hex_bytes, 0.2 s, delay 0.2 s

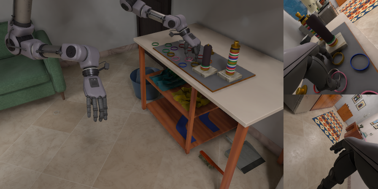R -202 598 713, -19 97 -15, 49 -3 -87, 96, tips 15 -12 123, 26 105 124, 5 106 125, -16 106 122, -40 102 103. L 278 655 1254, 11 99 -2, -67 9 73, 36, tips 15 -11 124, 24 -81 126, 5 -43 75, -11 -40 66, -27 -38 60. Base. Camera 1363, -2 59 80, 100 4 0

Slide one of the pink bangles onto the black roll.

8008008008008008000008008008008008008008008008008008008008008008007F583780480A7DA9C49F8800800800800800800800800800800800800800800800800800800
